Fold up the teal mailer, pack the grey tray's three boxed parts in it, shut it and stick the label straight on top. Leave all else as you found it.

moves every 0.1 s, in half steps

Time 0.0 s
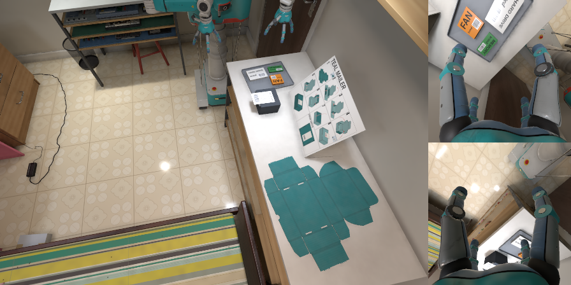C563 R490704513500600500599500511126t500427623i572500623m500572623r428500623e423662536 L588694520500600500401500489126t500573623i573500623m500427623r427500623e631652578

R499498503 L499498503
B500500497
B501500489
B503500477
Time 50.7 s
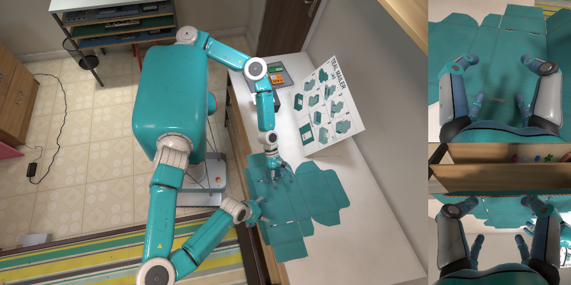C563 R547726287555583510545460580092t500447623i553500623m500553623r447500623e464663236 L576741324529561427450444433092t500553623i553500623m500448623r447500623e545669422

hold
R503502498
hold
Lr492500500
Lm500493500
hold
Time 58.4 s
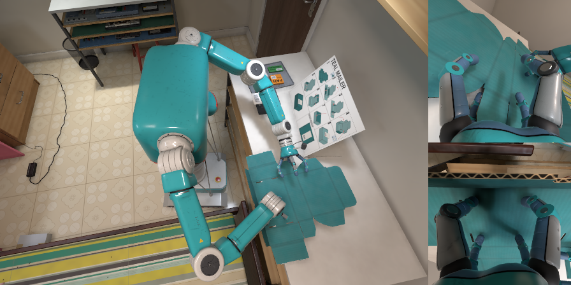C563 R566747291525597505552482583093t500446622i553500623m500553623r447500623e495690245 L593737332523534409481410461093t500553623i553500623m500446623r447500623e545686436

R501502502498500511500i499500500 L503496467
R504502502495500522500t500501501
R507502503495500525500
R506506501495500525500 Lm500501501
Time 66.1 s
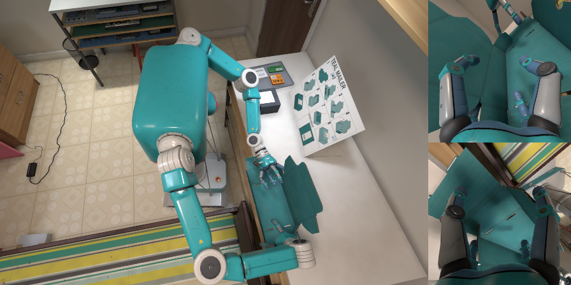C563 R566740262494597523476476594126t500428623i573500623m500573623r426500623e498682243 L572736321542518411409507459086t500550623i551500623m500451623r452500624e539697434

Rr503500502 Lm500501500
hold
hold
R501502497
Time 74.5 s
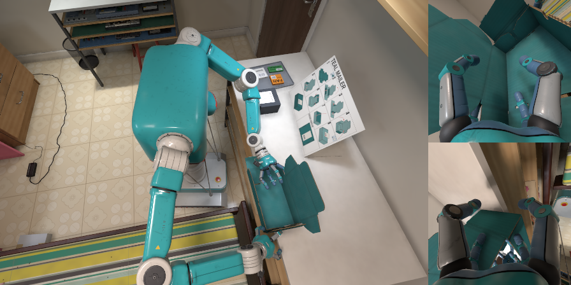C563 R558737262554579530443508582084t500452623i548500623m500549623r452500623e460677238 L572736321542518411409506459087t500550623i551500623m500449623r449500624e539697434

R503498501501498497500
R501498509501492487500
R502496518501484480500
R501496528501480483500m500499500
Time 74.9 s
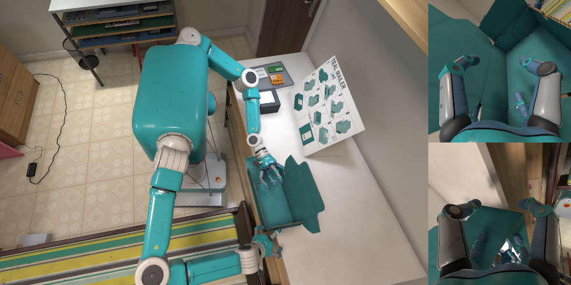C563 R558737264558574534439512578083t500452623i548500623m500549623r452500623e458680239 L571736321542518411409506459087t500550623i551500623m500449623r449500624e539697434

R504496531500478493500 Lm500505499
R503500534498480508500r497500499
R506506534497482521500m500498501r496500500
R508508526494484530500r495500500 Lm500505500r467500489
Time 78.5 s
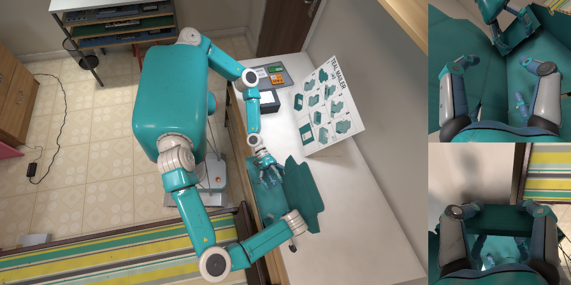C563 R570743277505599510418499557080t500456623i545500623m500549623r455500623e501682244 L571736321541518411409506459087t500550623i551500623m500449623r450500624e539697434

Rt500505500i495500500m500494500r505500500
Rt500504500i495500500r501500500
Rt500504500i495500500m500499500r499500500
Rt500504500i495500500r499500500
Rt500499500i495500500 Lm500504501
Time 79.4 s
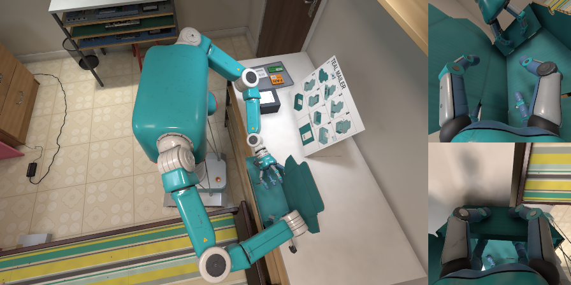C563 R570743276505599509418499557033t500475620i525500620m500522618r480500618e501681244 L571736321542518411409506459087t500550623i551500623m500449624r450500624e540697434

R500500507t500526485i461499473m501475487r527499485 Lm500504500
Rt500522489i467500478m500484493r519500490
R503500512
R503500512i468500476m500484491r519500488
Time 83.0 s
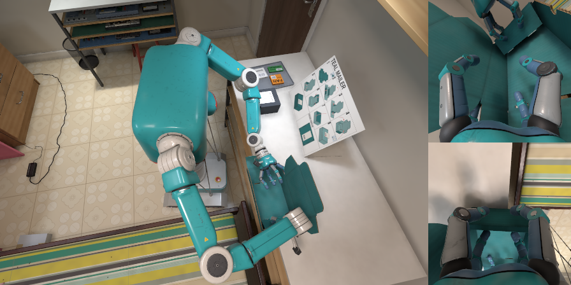C563 R571735273503600501417502556058t500468623i532500623m500540624r466500624e503678244 L571736322541519411409506459088t500550623i551500623m500449623r450500624e540697434

R509450480m500494499
R511470473501500504500m500493499r503500499
R509496480m500493499r501500499
R505516492m500496500
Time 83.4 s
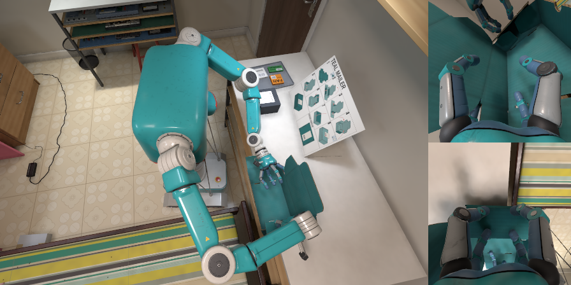C563 R572730269500600501417500556051t500468623i532500623m500533623r469500623e505675244 L571736322541519411409506459088t500550623i551500623m500449623r450500624e540697434

R499526498
R499534498498500501500m500498501r499500501
R499534498 Lm500504500r468500490
R499534498
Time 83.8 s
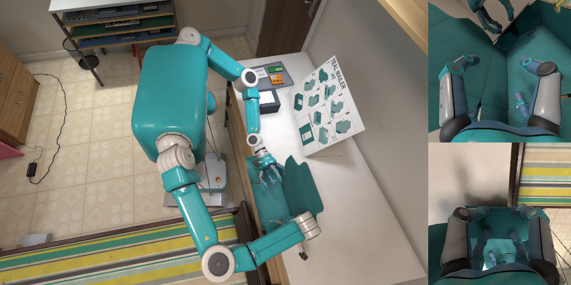C563 R572731270500600502417499556051t500468623i532500623m500533622r469500622e505676245 L571736322542518411409506459088t500550623i551500623m500449623r450500624e539697434

Rm500497502r499500502
hold
R499530496t500494500i505500500m500503503r493500503 Lm500504501
R498512494496500501500t500486500i514500500m500513503r482500502
R498492489t500485500i515500500m500519503r476500502
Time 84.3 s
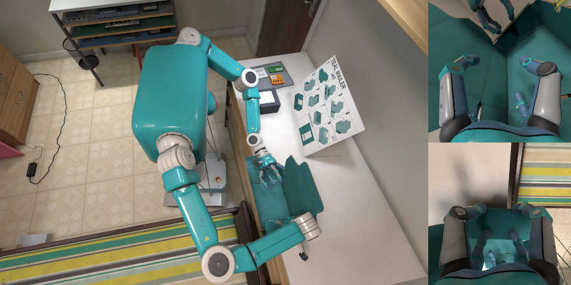C563 R572731269500600502417499556059t500462623i537500623m500534623r466500623e504675244 L571736322541518411409506459088t500550623i551500623m500449623r450500624e539697434

R495476484499502498500m500521501r475500500
R490466478504502495500m500512499r482500498 Lm500505500
R484478472513504491500m500501499r499500499
R478494469520506487500m500496499r507500500
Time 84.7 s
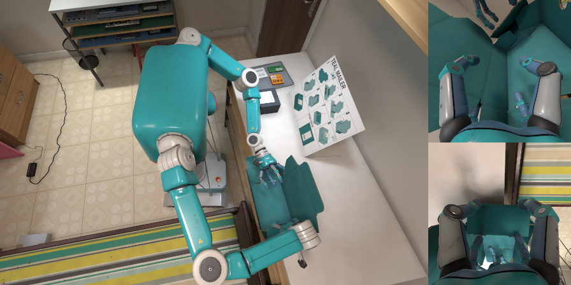C563 R569726264505600508419499558086t500452623i548500623m500552624r444500623e499671241 L571736322542518411409506459088t500550623i551500623m500449623r450500624e540697434

R471506471526508485500r509500500 L494522502498500501500
R471512474530510483500
R471516474531510482500
R471516474533510481500
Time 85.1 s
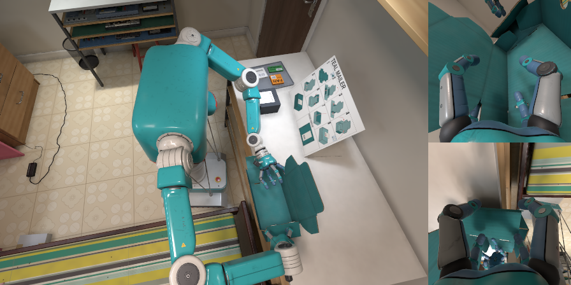C563 R563728259518594529422496563083t500452623i548500623m500549623r451500623e485666237 L571736322542518411409506459088t500550623i551500623m500449623r450500624e539697434

R471516474533510481500
R474514474528510481500
R484508482517506489500 Lr469500490
Lm500505499
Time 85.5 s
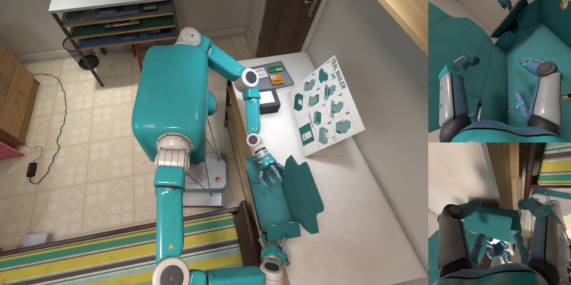C563 R559730256530586542425494566083t500452623i548500623m500549623r451500623e474665236 L571736322542518411409506459088t500550623i551500623m500449623r450500624e539697434

hold
hold
R493502497512510504500 Lt500497500i497500500m500503500r485500497
R486500497524520508500e490502499 L494524502t500493500i489500500m500513500r507500500
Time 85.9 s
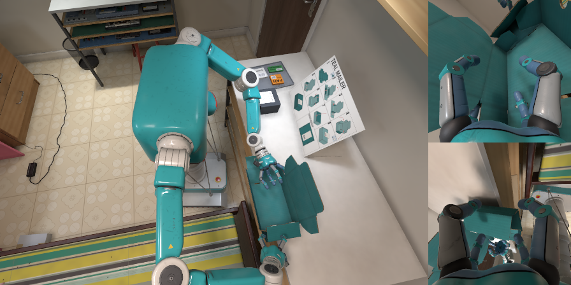C563 R558730256530585544427490568083t500452623i548500623m500549623r451500623e473666236 L571736322542519411409506459087t500550623i550500623m500449623r452500623e539697434

R483500497528524510500 Lt500482498i474500496m500527496r524500496
R484500498528524510500 Lt500476496i465500491m500539491r531500491
R483500499529524512500 Lt500506500i508500500m500498500r487500500
R483498499529522512500 Li520500503m500486502
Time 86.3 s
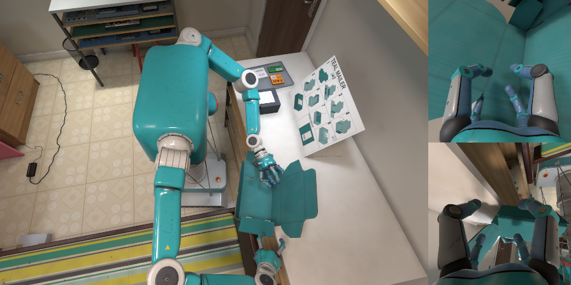C563 R555730256533575557444467576083t500452623i548500623m500549623r451500623e469667236 L571738321541519411409506459059t500538622i532500621m500465622r473500621e539698434

R484498501530522509500 Lm500477502r472500504
R485502503530524509500 Lm500485500r475500501
R489506505528524510500 Lm500491499r474500499
R492510510528522510500 Lr472500498
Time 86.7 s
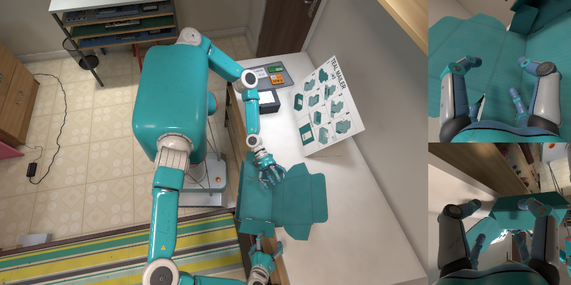C563 R552731257539564566460447575083t500452623i548500623m500549623r451500623e465672236 L571738321541518411409506459088t500548623i547500623m500446623r465500623e538699434

R495512510528522510500e479544509 Lm500499499r471500497
R496514512528524510500e478544510 Lm500502500r469500497
R497516514528524510500 Lm500503500r468500496
R499514517525520510500 Lm500504500r467500495
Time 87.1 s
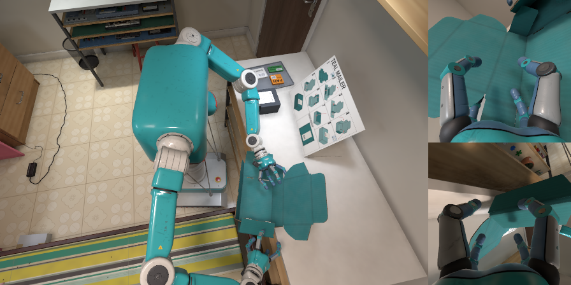C563 R551734260546553571477430567083t500452623i548500623m500549623r451500623e461680238 L570737321541518410409505459088t500548623i547500623m500446623r461500623e538699434

R504512521519516507500e490540511 Lm500505500r466500494
R511510528512510504500 Lm500506500r465500493
R519506533 Lm500507501r464500493
R524500537496502501500 Lm500507501r464500492
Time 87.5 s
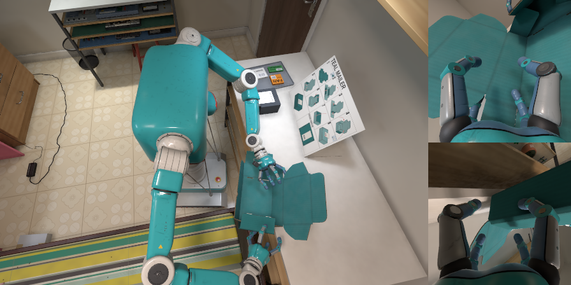C563 R554736266549549572483424563083t500452623i548500623m500549623r451500623e460686240 L570737321541518410409505459086t500548623i547500623m500448622r458500623e538698434

R522494538485502503500 Lm500508501r463500492
R519488536479504504500 Lm500509501r462500492
R516488535476508506500i500500501 Lm500509501r461500491
R511490536476514511500i498500501 Lm500510501r460500491
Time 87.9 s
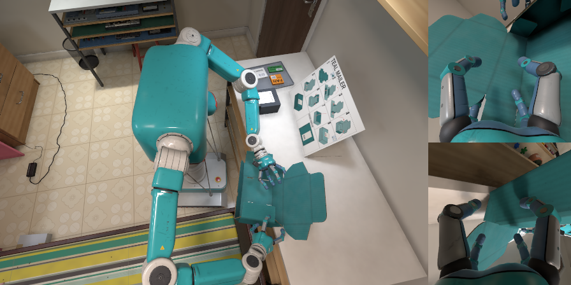C563 R557734273550562560489436576083t500452623i551500623m500549623r451500623e463678238 L570737321541517411409505459085t500548623i547500623m500449623r458500623e538699434

R505494530487522516500e527416487 Lr459500490
R502496525498528518500i496500501 Lm500510501r459500490
R503502512506528520500i496500501 Lm500511500r458500489
R503506505514526522500i497500501
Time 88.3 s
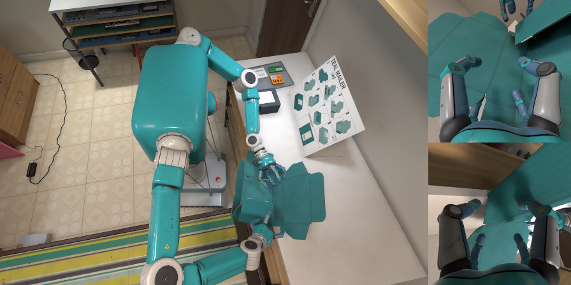C563 R557735276550571550511438577083t500452623i547500623m500549623r451500623e468663236 L571737322541518411409505459085t500548623i547500623m500449623r457500623e539698435

R506508501517524527500 Lm500512500r457500489
R507508503515518531500 Lm500512500
R509510506507512533500i502500501 Lm500513500r456500488
R510510508499508534500i504500501
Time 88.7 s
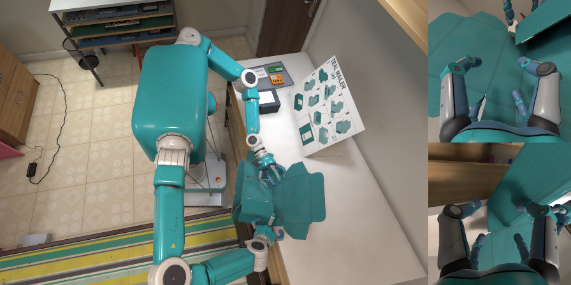C563 R557737275538578550533438571083t500452623i543500623m500549623r451500623e474662236 L571737322541518411409505459085t500548623i547500623m500449623r457500623e539698435

R510508508492506536500i505500501 Lm500514500r455500488
R510510508490506535500i506500501 Lm500515500
R507510507488506536500i507500501
R506512506491504537500i508500501
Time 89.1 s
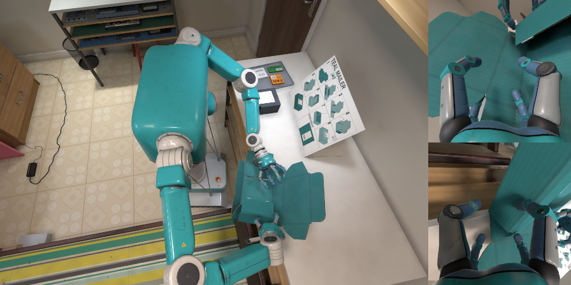C563 R558738275516589543548455575083t500452623i544500623m500549623r451500623e483664237 L571737322541518411409504459084t500548623i547500623m500450623r457500623e539698435

R506512506491502537500i509500501 Lm500516499
R504512507492502539500i510500501
R503510505492500539500i510500501 Lm500517499
R503506505492496536500i511500501
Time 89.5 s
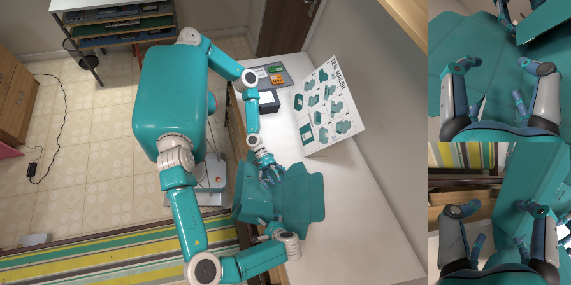C563 R558740275491592537557475578083t500452623i545500623m500549623r451500623e494671240 L571737322541518411409504459084t500548623i547500623m500450623r457500623e539698435

R504500502492492536500 Lm500517499
R503496501494488538500i510500500m500499500 Lm500518499
R503492498494486538500i508500499
R508492497495486532500i504500499
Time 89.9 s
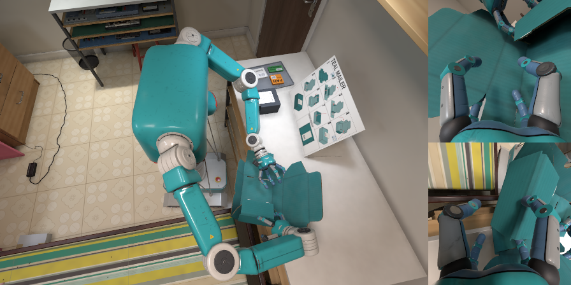C563 R558739275464588530554493584082t500452623i555500624m500548623r451500623e506676246 L570737322541517411409505459082t500548623i547500623m500452623r457500623e539698435

R523496499497494517500i501500499 Lm500516499
R538502506497500499500i498500500
R537506509494504487500i495500500m500501500
R530506509490506478500i493500500 Lr456500488
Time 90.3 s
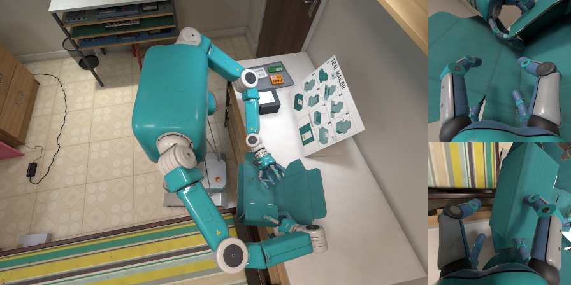C563 R564739276466590528555495583082t500452623i557500622m500547623r452500623e513678250 L571737322542517411409505458078t500548623i547500623m500456623r455500624e539698435

R516510506487506473500i492500501r500500501
R510512505484506468500i488500501 Lm500511499
R508516505483506466500i483500502m500502500 Lm500510499
R510522505481506464500i479500502m500504500 Lm500509499
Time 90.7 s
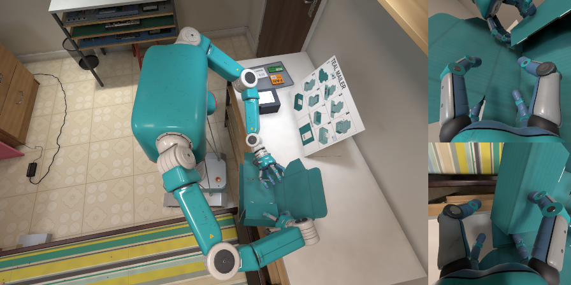C563 R566739277485597520558492581079t500452623i565500620m500544623r452500624e507675246 L571736322542517411409505458078t500548623i547500623m500456623r455500624e539698435

R510528505480506463500i474500503m500506500e466486481
R507526503480506465500i476500502r500500499 Lm500508500
R501508502487504477500i486500500m500505500 Lm500504500
Ri495500500 Lm500502500r462500486
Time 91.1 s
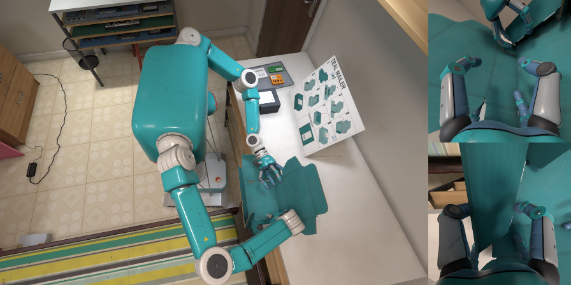C563 R567743278506599510558488580082t500452623i538500623m500547623r451500623e502673243 L571736321542518411409506459075t500548623i547500623m500460623r451500625e539698434

Ri500500501 Lm500501500r463500487
Ri503500500 Lm500499500
Ri504500500m500505500 Lm500499500r463500487
Ri506500500 Lm500498500r464500487
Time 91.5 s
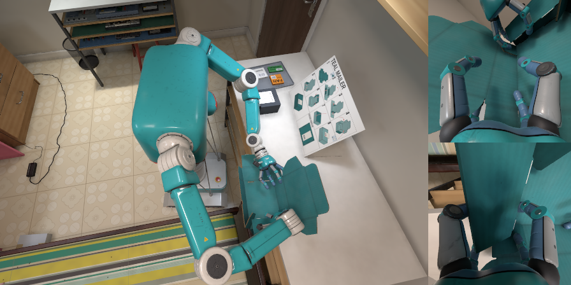C563 R568743278506599510558488580083t500452623i541500623m500548623r451500623e501673242 L571736321542518411409506459077t500548623i547500623m500457623r452500624e539698434

Ri506500500 Lm500498501r464500488
Ri506500500 Lm500497501r464500488
hold
Lm500498500
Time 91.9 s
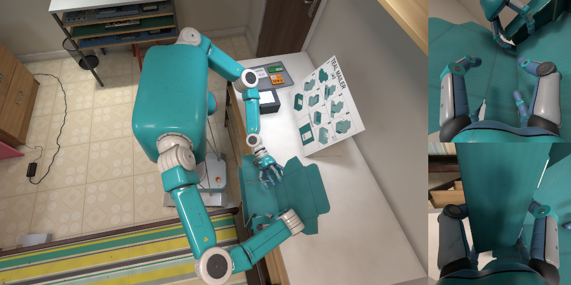C563 R568743278506599510558488580083t500452623i547500623m500548623r451500623e501673242 L571736321542518411409506459081t500548623i547500623m500453624r453500624e539698434

Lr464500488
hold
Rt500497500i503500500m500506500r498500500 Lr464500489
R502486499t500494500i505500499m500509499r496500500
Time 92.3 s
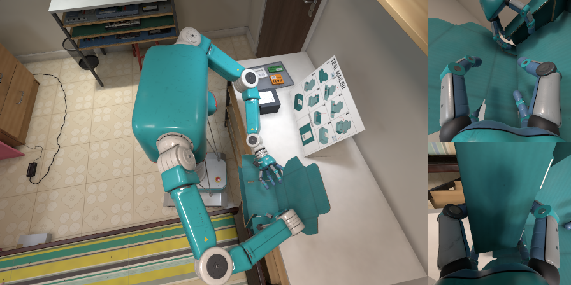C563 R568743278506599510558488580086t500450623i549500623m500549623r450500623e501673242 L571736321542518411409506459082t500548623i547500623m500452624r453500624e539698434

R499470498t500494500i504500499m500510499
R497454499t500496500i503500500m500508499
R494448502t500498500m500505500
R489444509498502501500m500502500 Lm500500499
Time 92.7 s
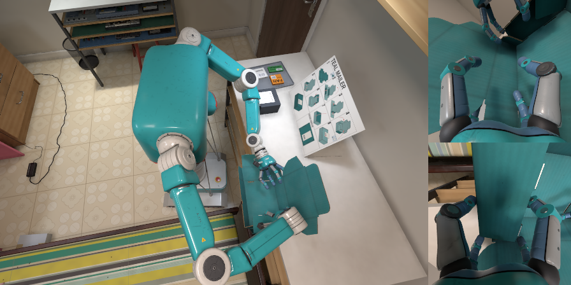C563 R566733278506599510558489580101t500444623i553500623m500559623r447500623e500668241 L571736321542518411409506459082t500548623i547500623m500452624r453500624e539698434

R485444524496502505500t500501500m500497500
R481466548493506507500m500494500
R480496568487510509500t500502500 Lr465500489
R484530568488508508500m500497501
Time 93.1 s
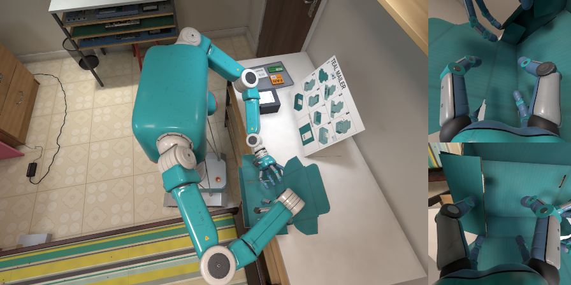C563 R562728289502600502563497578094t500446623i553500623m500554623r447500623e504667243 L571736321542518411409506459082t500548623i547500623m500452623r453500624e539698434

R492556553493506504500 Lm500501500
R492578532
R495598510r501500501
R496592491502500503500
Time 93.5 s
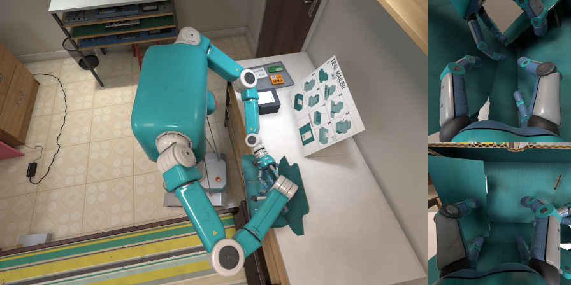C563 R562734297501600498565501576090t500449622i553500623m500553623r447500622e510674247 L570736321542516411409506459082t500548623i547500623m500453623r451500623e538699434

R506504494503500501500t500497502 L506502494501500502500
Rr501500502 Lr467500490
R503508498t500497502
Rt500499501 Lr477500492
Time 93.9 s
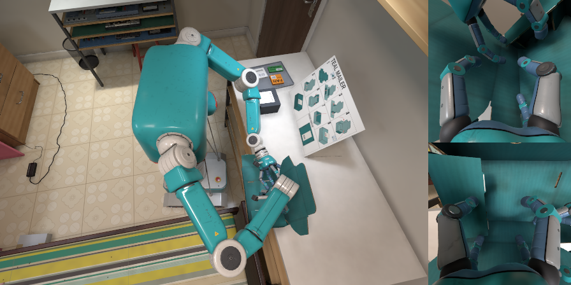C563 R562733297501600496565502576093t500447624i553500623m500553623r447500624e511674248 L571734320541517411409506459081t500548623i547500623m500453623r443500622e539696434

Lr479500494
R499514496 L501516502r481500495
R499518496 L501518502r483500495
R501522497 L502520503r485500496
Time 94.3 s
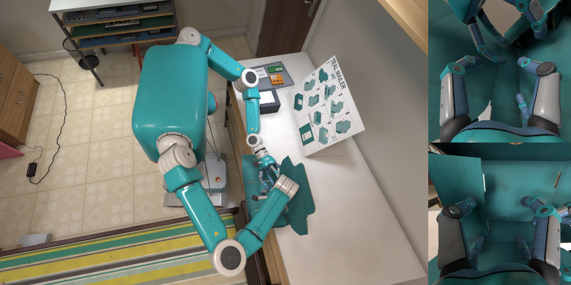C563 R562733297501600497565502576093t500446624i553500623m500553623r447500624e511674248 L571735320541517411409506459081t500548623i547500623m500453623r444500622e539697434

R505522497504498499500t500500499 L507520503500498500500r486500497
R511520498504496499500 L512518507500496500500r486500497
R519518500507492500500t500501500 L518516510500494500500r486500497
R527516504507492500500 L525516512497492499500r487500497
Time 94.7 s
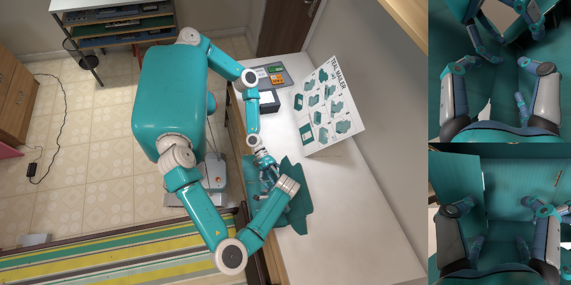C563 R564734298502600497563501577095t500444623i553500623m500553623r448500623e513675249 L572735321543518411410506457082t500548623i547500623m500453623r448500623e539697434

R529516507506492501500t500503501 L530514516499492498500r487500497
R527516509506490501500t500505501r499500500 L531514518500492500500r487500498
R529514507506490501500t500506501 L532512520502492499500
R529514507504492499500t500507501 L529512519502492499500r487500498
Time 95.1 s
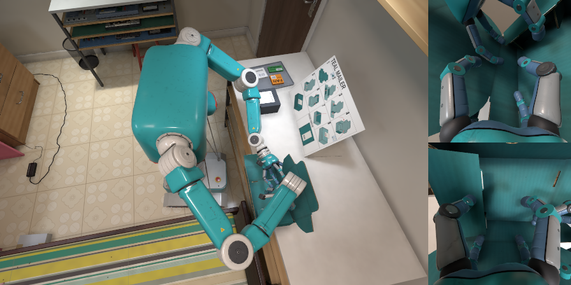C563 R570734300501600497560502580097t500443623i553500623m500553623r447500623e517676252 L576736323547517413412505453082t500548623i547500623m500453623r451500624e539697435

R527514509504492499500t500508501 L529512519501492497500
R526514507506492498500t500509501 L528510517502492499500
R523514506507492500500t500510501 L525510517502492499500r487500497
R519514504t500511501 L521512515
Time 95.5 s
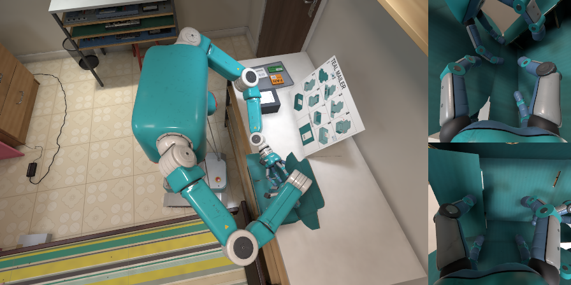C563 R574734302501600497556502583096t500444623i553500623m500553623r448500623e521677255 L580736325551517415414506450082t500548623i547500623m500453623r451500624e539697435

R511514502504496499500t500511501 L515512512502496499500r488500497
Rt500511501r499500501 L511510510r488500498
hold
R502514499506498498500
